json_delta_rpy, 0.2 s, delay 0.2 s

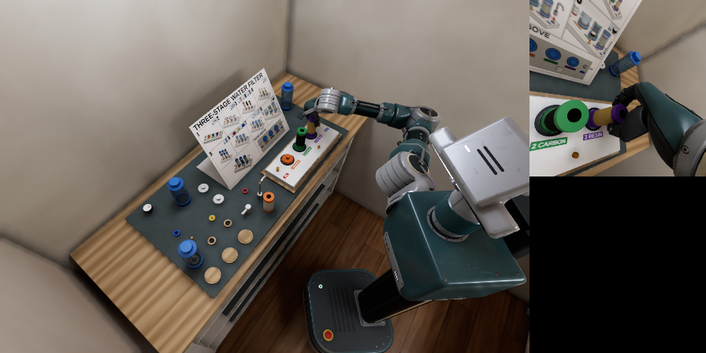R 189 -627 130, -19 -8 -98, 35 -94 1, 32, tips 15 22 124, 24 70 125, 6 68 125, -10 43 56, -22 41 51. Base. Camera 429 215 954, -2 -57 -82, -100 5 0

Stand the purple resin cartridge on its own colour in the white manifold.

{"arm": {"grip": 0.17, "thumb": {"thumb_x": -1.0, "thumb_y": 0.0, "thumb_z": 0.1}}}
